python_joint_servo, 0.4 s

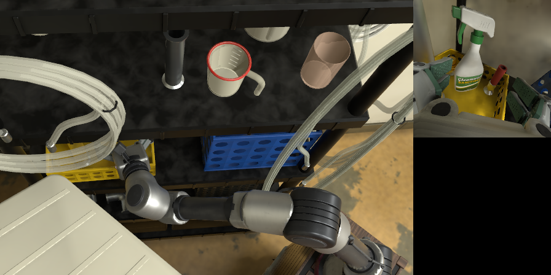R joints -25 31 101 -95 50 126, 1002 70 192, 80 -46 -38, -50 -87 0, 112. Camera 592 395 1458, 16 -34 -93, -78 -62 9
arm.servo_j([-0.442, 0.535, 1.762, -1.654, 0.867, 2.207])
arm.gripper.move(0.112)

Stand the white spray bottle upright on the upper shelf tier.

arm.servo_j([-0.408, 0.585, 1.735, -1.717, 0.846, 2.250])
